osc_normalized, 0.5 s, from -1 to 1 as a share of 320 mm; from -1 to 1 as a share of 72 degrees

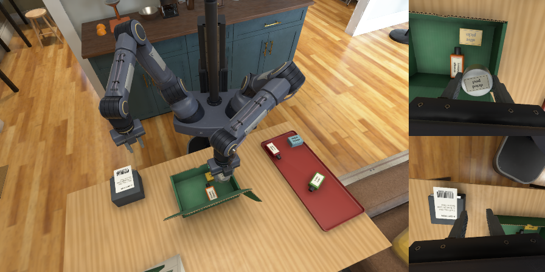R 414 -320 212, -2 0 -100, -49 87 1, 35. L 509 23 128, -1 0 -100, -35 94 0, 54. Base. Camera 915 -4 901, -62 -5 -78, 0 100 -6

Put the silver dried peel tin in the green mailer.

[0.000, -0.002, -0.001, 0.000, 0.000, 0.000, 0.36, 0.169, -0.356, -0.021, 0.000, 0.000, 0.000, 0.16, 0.000, 0.000, 0.000]
